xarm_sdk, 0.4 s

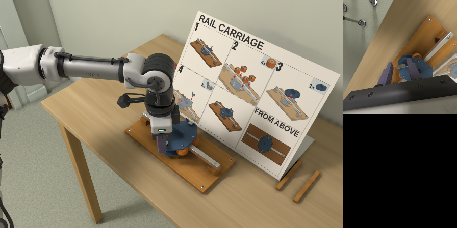R 686 43 77, 0 0 -100, 59 81 0, 38. Base. Camera 334 -392 748, 47 52 -71, 75 -66 0
arm.set_servo_cartesian([686.4, 43.3, 77.5, -180.0, 0.2, 144.0])
arm.set_gripper_position(290)
base.move(0.0, 0.0, 0.0)

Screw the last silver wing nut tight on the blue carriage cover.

arm.set_servo_cartesian([707.7, 30.6, 75.0, -180.4, 0.2, 154.5])
arm.set_gripper_position(292)
base.move(0.1, 0.1, 0.0)
